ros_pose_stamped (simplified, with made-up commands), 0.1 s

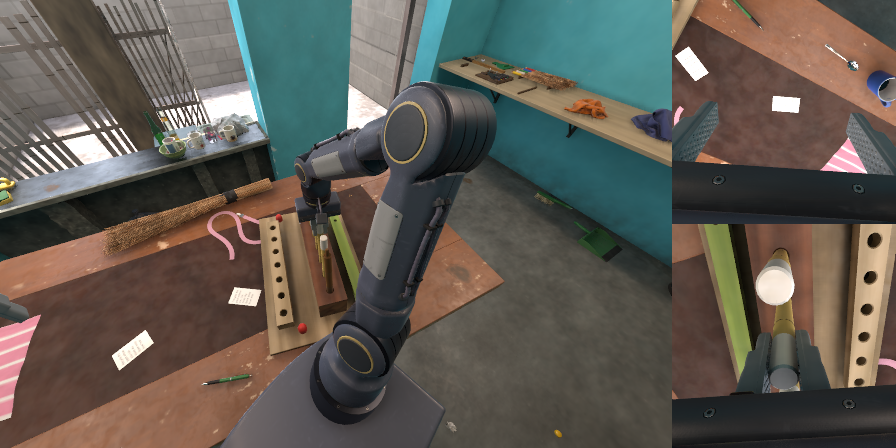R 347 -361 275, 0 0 -100, 56 83 0, 19. L 406 185 517, 0 0 -100, 0 100 0, 110. Base. Head -49 50. Camera 23 -59 830, 42 -48 -77, -76 -66 0
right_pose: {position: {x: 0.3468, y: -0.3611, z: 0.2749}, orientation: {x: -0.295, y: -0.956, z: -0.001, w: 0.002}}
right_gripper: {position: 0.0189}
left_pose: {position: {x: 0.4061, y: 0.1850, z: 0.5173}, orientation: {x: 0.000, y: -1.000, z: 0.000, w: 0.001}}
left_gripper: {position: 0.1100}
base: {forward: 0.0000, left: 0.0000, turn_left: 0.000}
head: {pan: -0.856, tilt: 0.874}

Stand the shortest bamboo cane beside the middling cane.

right_pose: {position: {x: 0.3468, y: -0.3611, z: 0.2684}, orientation: {x: -0.295, y: -0.956, z: -0.001, w: 0.001}}
right_gripper: {position: 0.0000}
left_pose: {position: {x: 0.4057, y: 0.1853, z: 0.5173}, orientation: {x: 0.000, y: -1.000, z: 0.000, w: 0.000}}
base: {forward: 0.0001, left: 0.0001, turn_left: 0.000}
